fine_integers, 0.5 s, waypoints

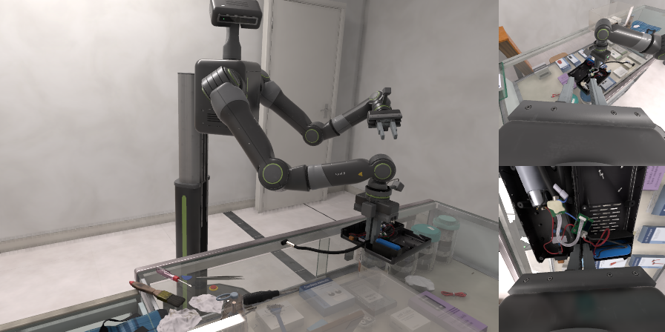R 605 -362 31, 0 0 -100, 79 -61 0, 5. L 649 -61 283, 14 -87 -48, -99 -10 -11, 30. Camera 490 -1335 478, -24 93 -26, 96 26 4
60492,-36168,3082,28204,13838,45,503,64851,-6074,28271,16335,-15814,10853,2969

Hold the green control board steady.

59709,-37829,3055,28058,14152,20,1,64862,-6075,28266,16339,-15814,10853,2969
